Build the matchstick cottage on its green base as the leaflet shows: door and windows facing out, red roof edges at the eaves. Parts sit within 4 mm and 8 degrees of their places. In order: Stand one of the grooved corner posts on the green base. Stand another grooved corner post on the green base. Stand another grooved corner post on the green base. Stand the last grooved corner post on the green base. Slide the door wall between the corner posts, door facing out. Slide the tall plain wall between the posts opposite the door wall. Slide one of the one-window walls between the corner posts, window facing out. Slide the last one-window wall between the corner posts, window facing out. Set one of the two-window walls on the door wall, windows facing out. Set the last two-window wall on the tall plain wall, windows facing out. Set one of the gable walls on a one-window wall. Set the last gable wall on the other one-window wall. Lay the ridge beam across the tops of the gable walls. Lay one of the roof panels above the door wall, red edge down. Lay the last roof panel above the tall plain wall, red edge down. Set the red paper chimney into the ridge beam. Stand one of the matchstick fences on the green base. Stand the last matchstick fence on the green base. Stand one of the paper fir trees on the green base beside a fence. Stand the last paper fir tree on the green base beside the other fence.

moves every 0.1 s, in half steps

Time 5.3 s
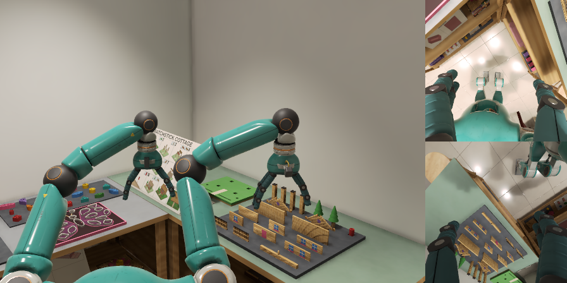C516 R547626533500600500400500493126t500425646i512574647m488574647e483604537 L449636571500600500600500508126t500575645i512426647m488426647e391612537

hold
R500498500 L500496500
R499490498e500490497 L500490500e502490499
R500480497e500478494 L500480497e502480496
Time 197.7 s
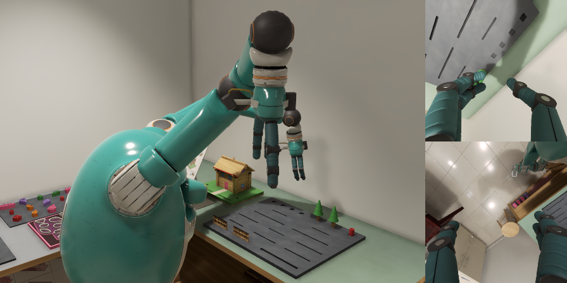C516 R524564439500600500500500600126t500425646i512574647m488574647e514542503 L587650648522597504523491597036t500527646i512474647m488474646e504583668

L575506407496476490500
L572514407496478493500
L574514407495478491500
L576520409495476491500
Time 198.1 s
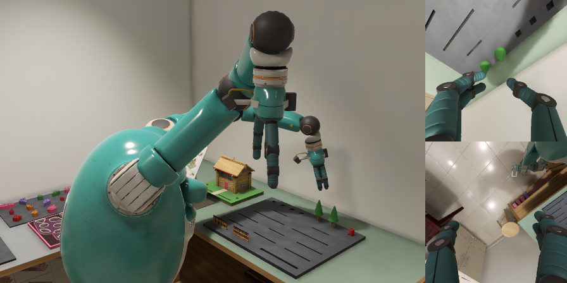C516 R524564439500600500500500600126t500425646i512574647m488574647e514541503 L604652628527596505506494600036t500527646i512474647m488474646e519586654

L573534414495476491500
L567550420495478491500
L557574435495482491500
L546588453496486493500
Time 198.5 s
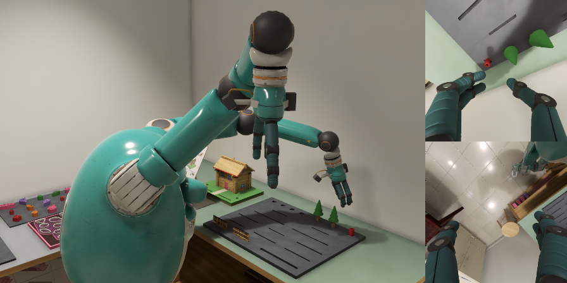C516 R524564439500600500500500600126t500425646i512574647m488574647e514541503 L618662611531595505489498599036t500527646i512474647m488474646e531595634

L533588471497490494500
L522578485499494496500
L510560496
L506540500
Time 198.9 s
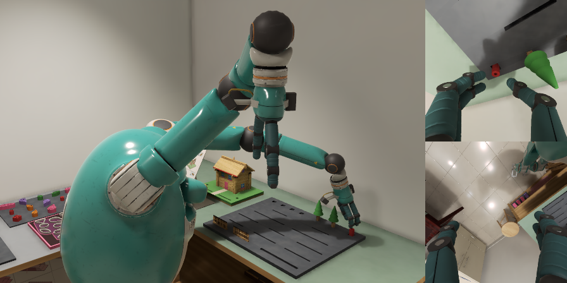C516 R524564439500600500500500600126t500425646i512574647m488574647e514541503 L623679607533594506484500599036t500527646i512474647m488474646e534607624

L501518501
L500506500
L500500500
hold
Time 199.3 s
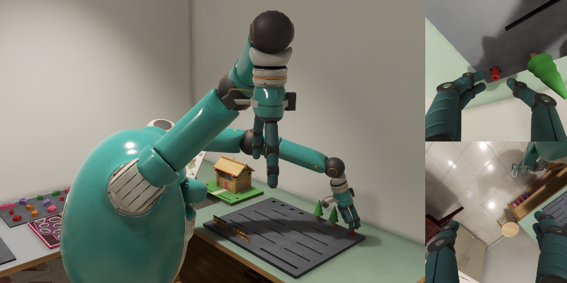C516 R523564439500600500500500600126t500425646i512574647m488574647e514541503 L623681607534594506484500599036t500527646i512474647m488474646e534608623

L501504501499500501500t500494500i500505500m500505500
L506516503496500501500
L510526504494500503500t500494500i500505500
L511530503t500494500i500505500m500505500
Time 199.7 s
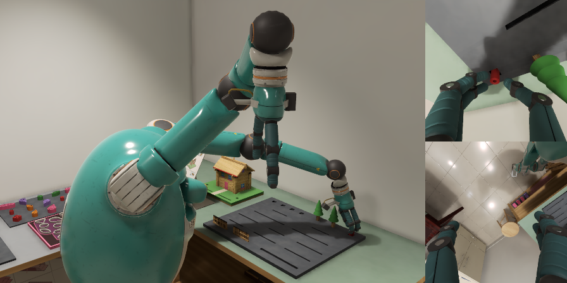C516 R523564439500600500500500600126t500425646i512574647m488574647e514541503 L624684607532595503484502599026t500522646i512478647m488479646e534611619

L508524500t500494500i500505500m500504500e502522462
L503514500t500494500i500505500m500504500e502510484
Lt500494500i500505500m500505500
Lt500494500i500505500
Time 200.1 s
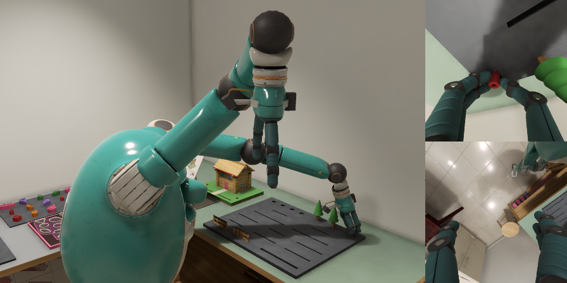C516 R523564439500600500500500600126t500425646i512574647m488574647e514541503 L625687607532595503484502599012t500514646i512485647m488484646e534614614

Lt500494500i500505500m500505500
Lt500499500i500505500m500505500
Lt500497499i500502500m500501500
Lt500494497i500503498m500502499
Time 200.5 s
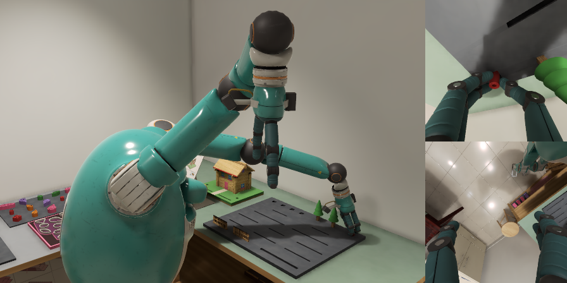C516 R523564439500600500500500600126t500425646i512574647m488574647e514541503 L625687607532595503484502599009t500513646i512487647m488486647e534614614

Lt500490495i500505497m500504497
Lt500490495i500506497m500506497
Li500507498
Lt500492497
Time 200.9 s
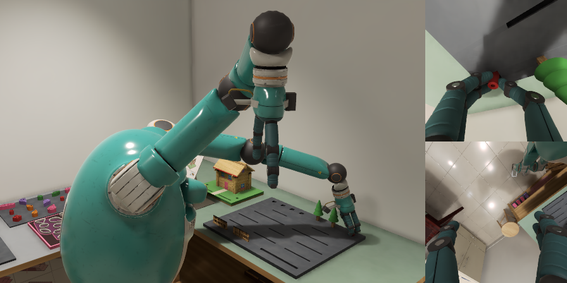C516 R524564439500600500500500600126t500425646i512574647m488574647e514542503 L625687608532595503484502599007t500511645i512487647m488486646e534614614

hold
L501498499
L501488499
L500480500
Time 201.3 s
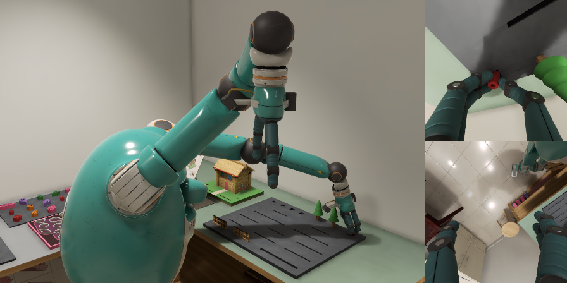C516 R524564439500600500500500600126t500425646i512574647m488574647e514542503 L625687607532595503484502599007t500511645i512487647m488486646e534614614

L500474500
L500470500
L500458503
L496442510500502500500
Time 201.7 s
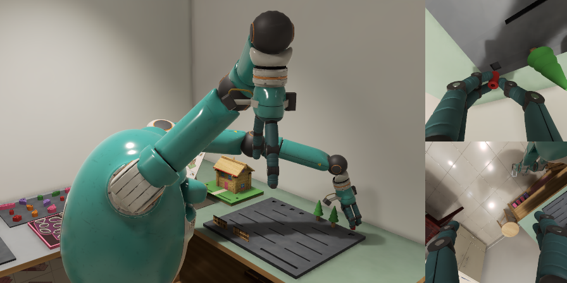C516 R524564439500600500500500600126t500425646i512574647m488574647e514541503 L625678608532595503484502599007t500511645i512487647m488486646e535609619

L485424525499504501500
L476414545497506500500
L466420566497508500500
L457434582499512501500
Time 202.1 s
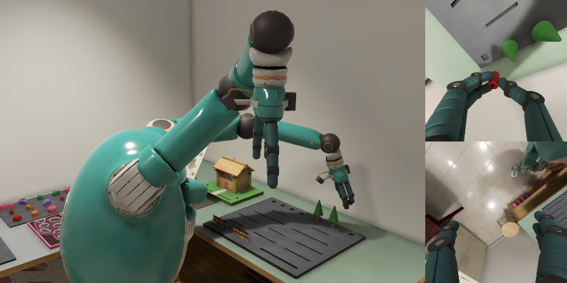C516 R523564439500600500500500600126t500425646i512574647m488574647e514541503 L620661619533595501489503599007t500511645i512487647m488486646e530597636

L451448596499512501500
L447460601499512501500
L441468600499512501500
L437472596497514500500
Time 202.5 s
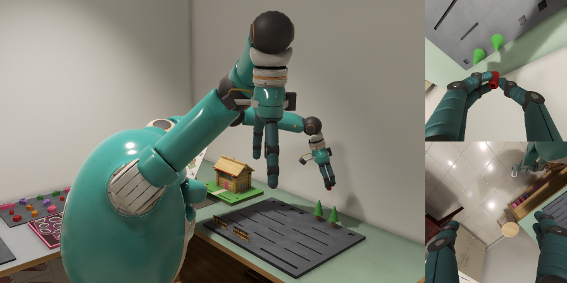C516 R524564439500600500500500600126t500425646i512574647m488574647e514542503 L609653637532595497497504600007t500511645i512487647m488486646e518590656

L431476596499514501500
L425478593499512501500
L421482589499512501500
L419484586499512501500
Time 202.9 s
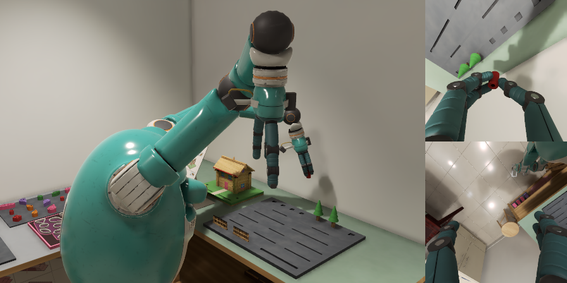C516 R524564439500600500500500600126t500425646i512574647m488574647e514541503 L592648659532595493508505600007t500511645i512487647m488486646e501587671

L414484584499512501500i500508497
L412486581499512501500
L412486578499512501500
L410488580497512503500
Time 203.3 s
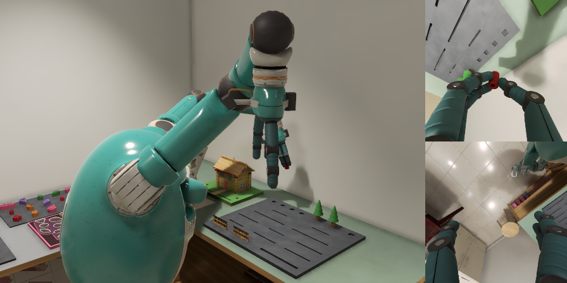C516 R523564439500600500500500600126t500425646i512574647m488574647e514541503 L573645676531595489517506598007t500511645i512487647m488486646e482583680

L410488580497514503500
L410488580499514501500
L410488577497512500500
L409488578499512501500
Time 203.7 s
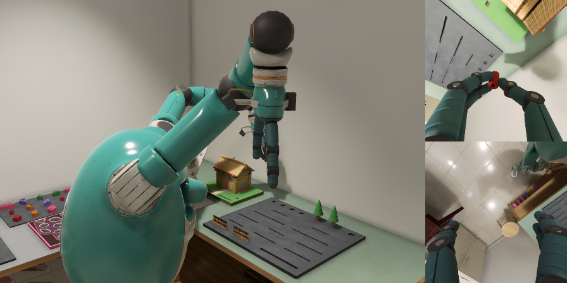C516 R523564439500600500500500600126t500425646i512574647m488574647e514541503 L553642693529594485526508596007t500511645i512487647m488486646e466579683

L410488580499512501500
L410488580499512501500
L412490578499512501500
L416492574500510500500
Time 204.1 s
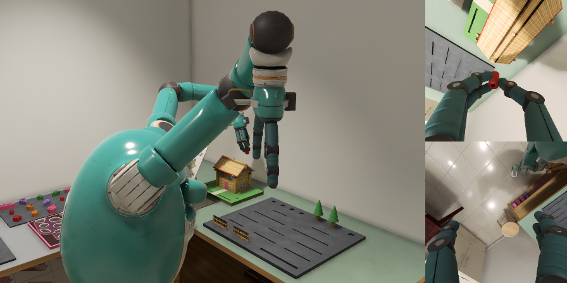C516 R523564439500600500500500600126t500425646i512574647m488574647e514541503 L534640710527594481534509594007t500511645i512487647m488486646e456575683

L425502566500506500500
L441514551
L464526532501502501500
L484528515
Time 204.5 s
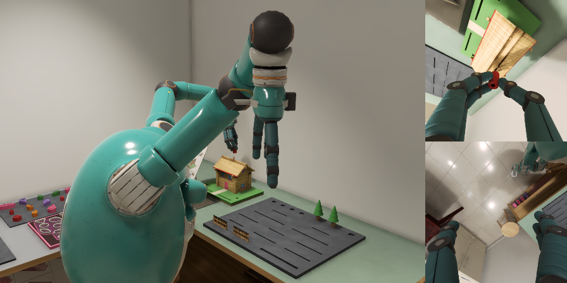C516 R523564439500600500500500600126t500425646i512574647m488574647e514541503 L523643720527595481536508593007t500511645i512487647m488486646e452574682

hold
L500504500500500500500
hold
hold
L500502500500500503500
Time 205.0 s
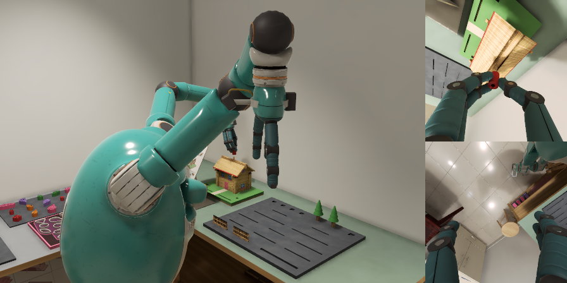C516 R523564439500600500500500600126t500425646i512574647m488574647e514541503 L523645720527595481536508593007t500511645i512487647m488486646e453574683

L497506500503500506500
L496508501505500511500
L499508501504500510500
L501508499
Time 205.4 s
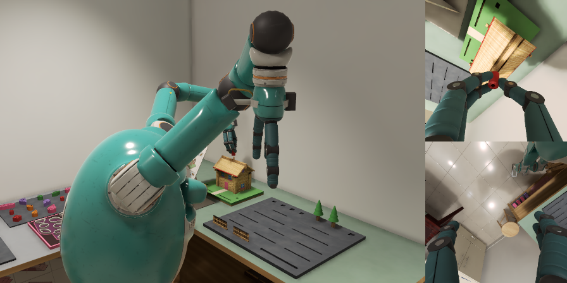C516 R523564439500600500500500600126t500425646i512574647m488574647e514541503 L523646720521596483536508593007t500511645i512487647m488486646e454575683

L503506497
L503504497
L504504499
L503504500
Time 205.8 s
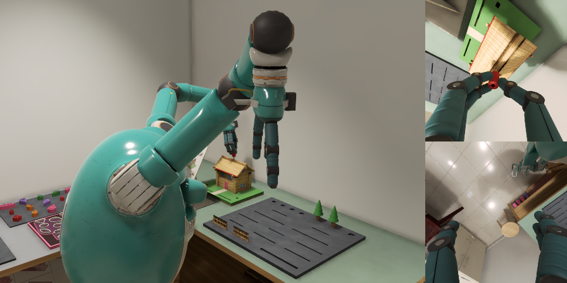C516 R523564439500600500500500600126t500425646i512574647m488574647e514541503 L523647720520596483536509593007t500511645i512487647m488486646e455575683

L500508500
L499510499
L500512500
L499512501t500493497i500509496
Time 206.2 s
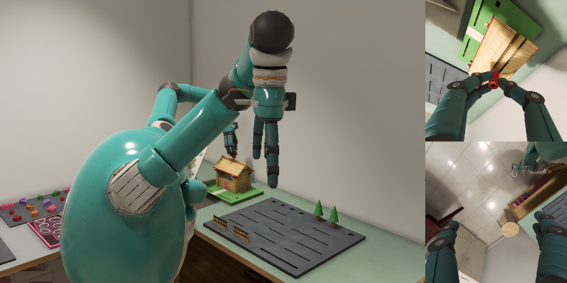C516 R523564439500600500500500600126t500425646i512574647m488574647e514541503 L523649719520596483536509593007t500511645i512487647m488486646e455575683

L499512501
L500510500
L501508499
hold
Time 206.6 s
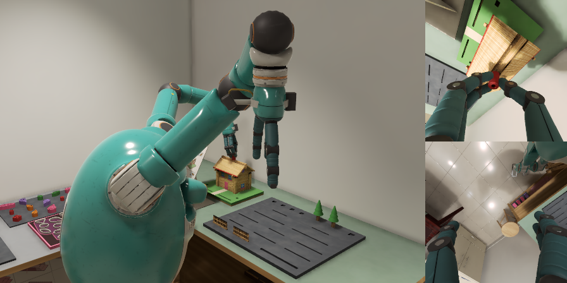C516 R523564439500600500500500600126t500425646i512574647m488574647e514541503 L523651720520596483536509593007t500511645i512488646m488487646e455576683

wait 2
Lt500495498i500505498m500503499
Lt500499500i500501500m500501500
Lt500501500i500499500m500499500
Lt500502500i500498500m500498500
Lt500504500i500497500m500496500
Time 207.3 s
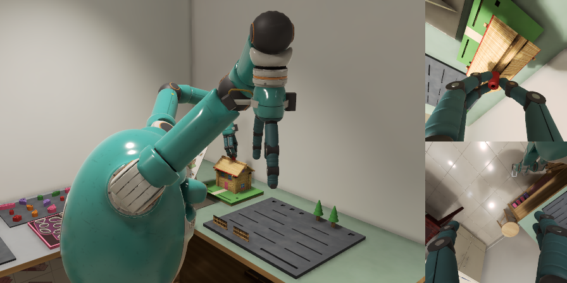C516 R524564439500600500500500600126t500425646i512574647m488574647e514542503 L523651720520596483536509593011t500513646i512486646m488485646e455576683

Lt500507500i500495500m500494500
Lt500509500i500493500m500492500
Lt500506500i500495500m500496500
Lm500499500
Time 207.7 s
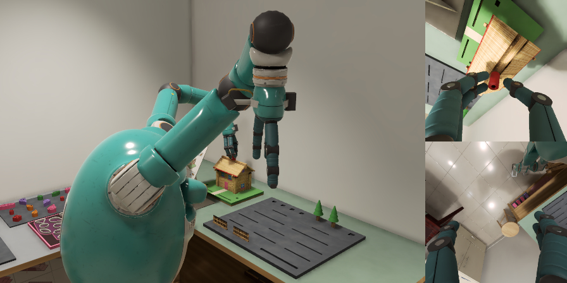C516 R523564439500600500500500600126t500425646i512574647m488574647e514541503 L523651720520596483536509593025t500521646i512480646m488478646e456576683

hold
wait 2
L499494501
L496482504
L490468501501502499500m500500501
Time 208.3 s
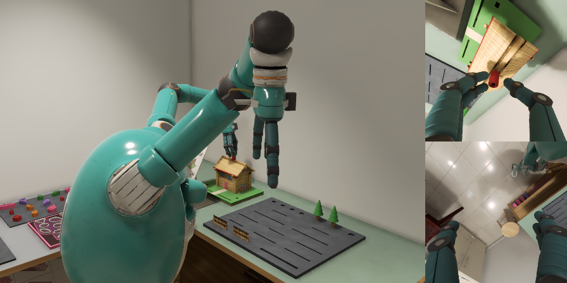C516 R524564439500600500500500600126t500425646i512574647m488574647e514541503 L523649720521596483536508593025t500522646i512479646m488479646e455575683

L481458485501508499500
L471458467499518499500
L467474451497534497500
L466492438497548497500
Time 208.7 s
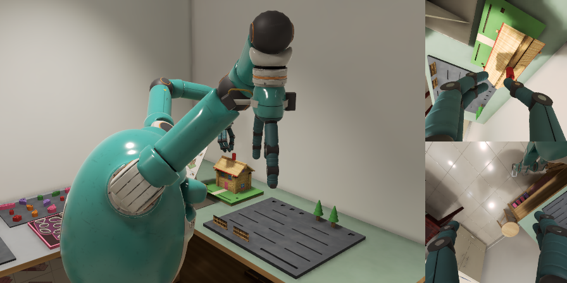C516 R523564439500600500500500600126t500425646i512574647m488574647e514541503 L516642712519596479552508585025t500522646i512479646m488479647e448571681

L469504436496562496500
L473508437494570494500
L478512436493574496500
L482514434493576496500
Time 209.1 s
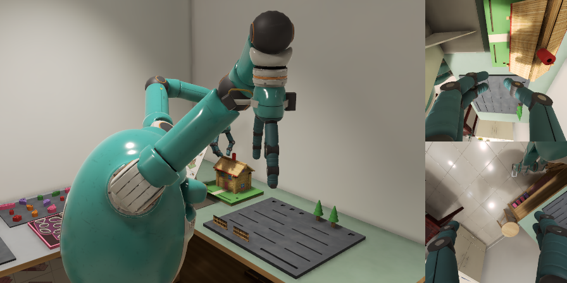C516 R523564439500600500500500600126t500425646i512574647m488574647e514542503 L511644700511595470584508554025t500522646i512479646m488479647e443569680

L489516433492576497500
L493518432492576497500e514516509
L496520435490574498500
L499522435492574500500
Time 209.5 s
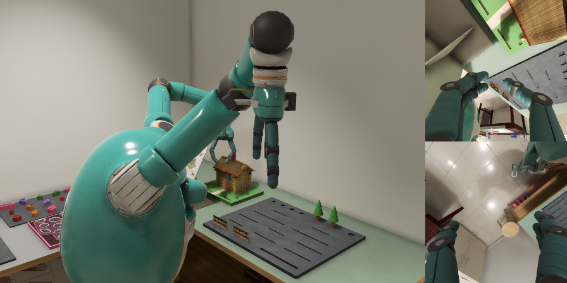C516 R523564439500600500500500600126t500425646i512574647m488574647e514542503 L509648683491592463600507493025t500522646i512479646m488479647e446571681

L500524434493574501500
L502524432491574503500
L506524431491576503500
L507524432493574504500
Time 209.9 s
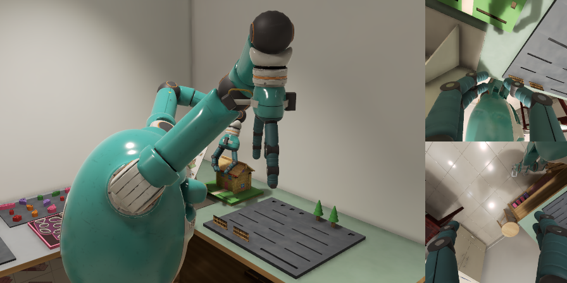C516 R523564439500600500500500600126t500425646i512574647m488574647e514542503 L509653669470590469581507441025t500522646i512479646m488479647e455574683

L509524434493574504500
L509526431494574506500
L509526431496574507500
L509526431496574507500
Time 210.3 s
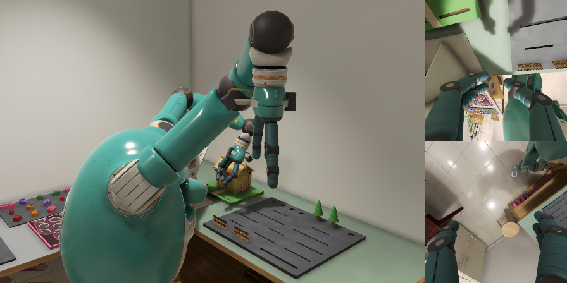C516 R523564439500600500500500600126t500425646i512574647m488574647e514542503 L510658655453587487537506407025t500522646i512479646m488479647e468581683

L509526431497574508500e584528487
L509524431497574508500e588532480
L509524431498574507500e590538473
L506528431500574508500e590542467
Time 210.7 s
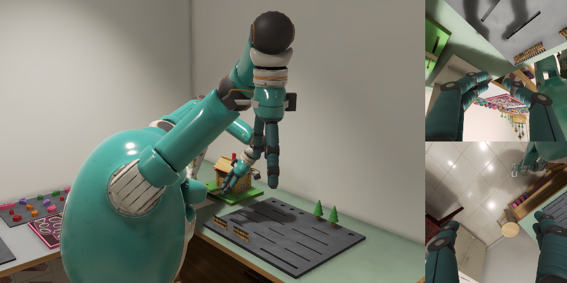C516 R524564439500600500500500600126t500425646i512574647m488574647e514542503 L511664641448584514482505402025t500522646i512479646m488479647e486588680

L506524431501572507500e592538457
L505526429503572509500
L505528427504570507500e592538437
L503532428503562506500e588524427
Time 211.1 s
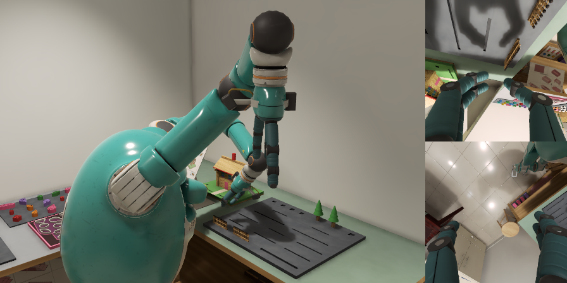C516 R523564439500600500500500600126t500425646i512574647m488574647e514542503 L513669626458581541435505424025t500522646i512479646m488479647e506597669

L500538434503548503500e575516426
L496542446501532501500e561514434
L495536472500516500500e532512461
L493532496499506501500
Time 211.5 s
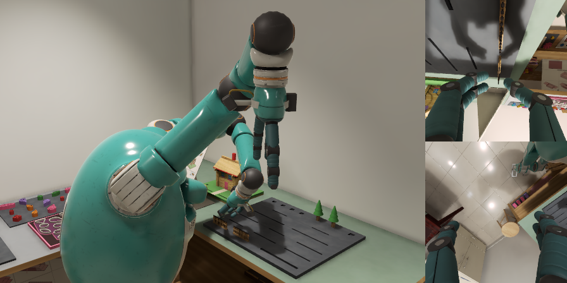C516 R524565439500600500500500600126t500425646i512574647m488574647e514542503 L512678617467580550420505440025t500522646i512479646m488479647e519600655

L496516504
L497506503500500500500
hold
hold
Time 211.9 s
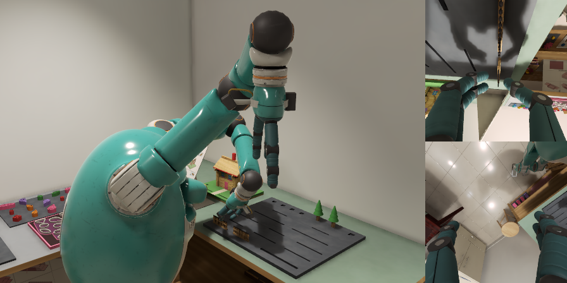C516 R523564439500600500500500600126t500425646i512574647m488574647e514541503 L512679618467580550420505440025t500522646i512479646m488479647e519601655

L493516501500498500500t500495500i500505500m500506500
L486530502501498499500
L484534510t500495500m500506500
L488526514t500495500i500505500m500506500
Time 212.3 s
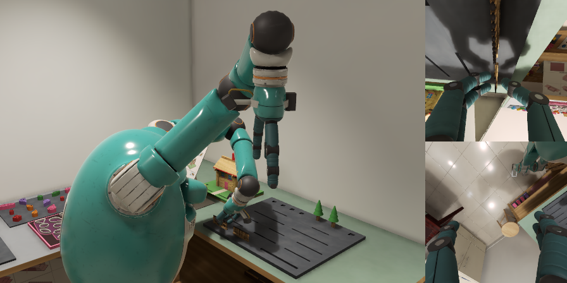C516 R524564439500600500500500600126t500425646i512574647m488574647e514542503 L509685619467580551421505439015t500517646i512484646m488485647e519604656

L493516510t500495500i500505500m500506500
Lt500495500i500505500m500506500
Lt500495500i500505500m500506499
Lt500495500i500505500m500506499
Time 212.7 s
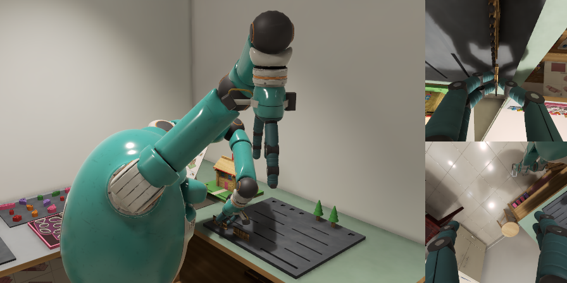C516 R523564439500600500500500600126t500425646i512574647m488574647e514541503 L509686620467580551421505439003t500511646i512489647m488491647e518605656

Lt500495500i500505500m500505500
Lt500499500i500505500m500501500
Lt500496498i500502499m500503499
Lt500492496i500505498m500506497
Lt500487493i500508495m500510495
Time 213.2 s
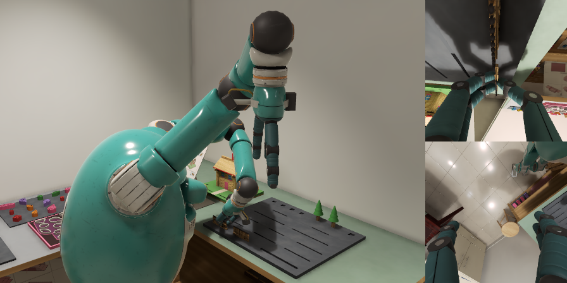C516 R524564439500600500500500600126t500425646i512574647m488574647e514542503 L509686620467580550421505439000t500509646i512491647m488492647e518605656

Lt500486493i500509495m500511494
L500498500i500509496m500511495
L500490500t500487494
L500482500
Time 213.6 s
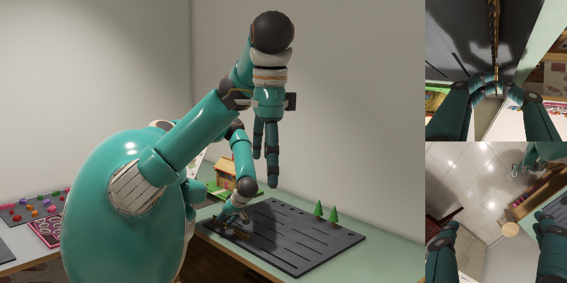C516 R524564439500600500500500600126t500425646i512574647m488574647e514542503 L508685620467580550421505439000t500508645i512492646m488493646e518605656

L500476500
L500474503
L500470517
L500468538500498503500
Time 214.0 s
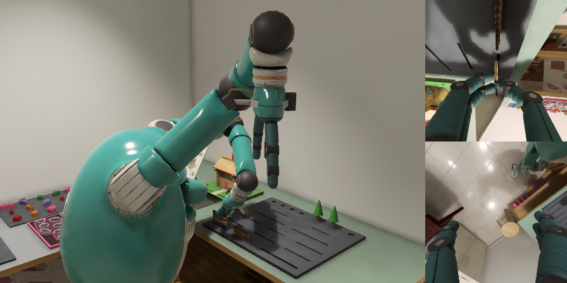C516 R524564439500600500500500600126t500425646i512574647m488574647e514542503 L508680620467580550421505439000t500508645i512492646m488493646e517601659

L503472567501498504500
L505480592503500506500
L507490609504500507500
L508494616504500507500e432468548
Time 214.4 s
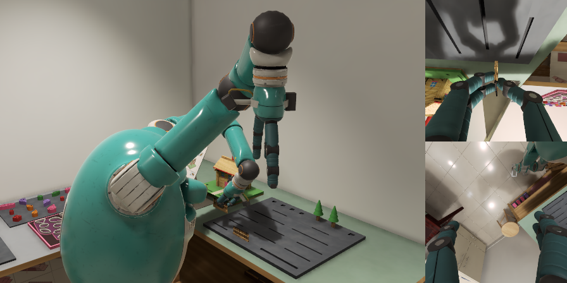C516 R523564439500600500500500600126t500425646i512574647m488574647e514541503 L510675639463578551421503439000t500508645i512492646m488493646e504595670

L507496618504500507500
L508498619504500507500
L508502619505500509500
L510504615504500507500
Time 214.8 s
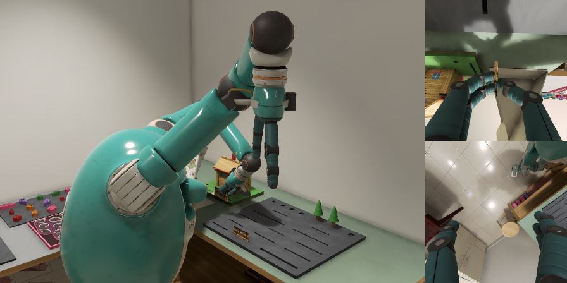C516 R523564439500600500500500600126t500425646i512574647m488574647e514541503 L511675662459575553421501438000t500508645i512492646m488493646e491590678

L512512599504500504500
L511522581503500503500
L510526551
L508524528
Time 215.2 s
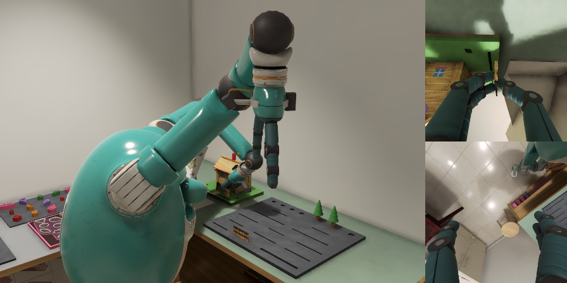C516 R523564439500600500500500600126t500425646i512574647m488574647e514541503 L513679682456572554422499438000t500508645i512492646m488493646e487591680

L505516511
hold
hold
hold
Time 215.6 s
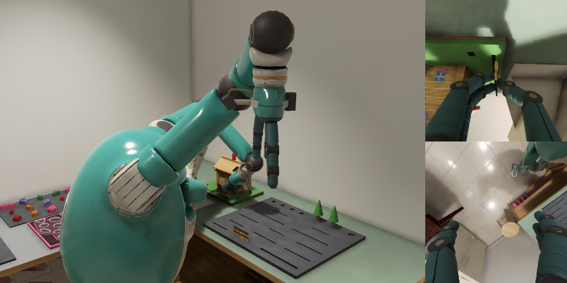C516 R523564439500600500500500600126t500425646i512574647m488574647e514541503 L514681684457572554421499438000t500508645i512492646m488493646e488592680

hold
hold
L503502503500504500500
L504504504501506499500
L506508503503506500500
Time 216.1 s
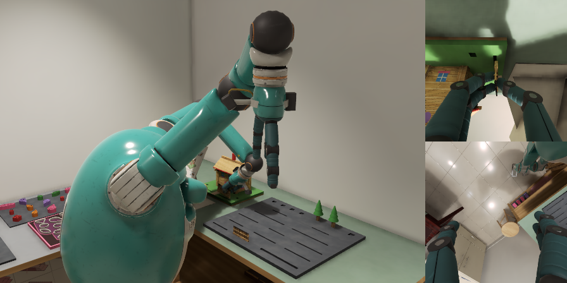C516 R523564439500600500500500600126t500425646i512574647m488574647e514541503 L515681684458572555420500440000t500508645i512492646m488493646e488592680

L504508502
L503508503500502500500
L501508501
L500508500
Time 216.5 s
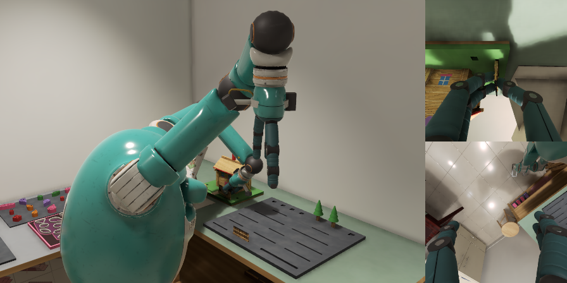C516 R524564439500600500500500600126t500425646i512574647m488574647e514541503 L515683685459572557419500442000t500508645i512492646m488493646e489593679

L499506499
L500504497
L502504496
L503506497499500499500
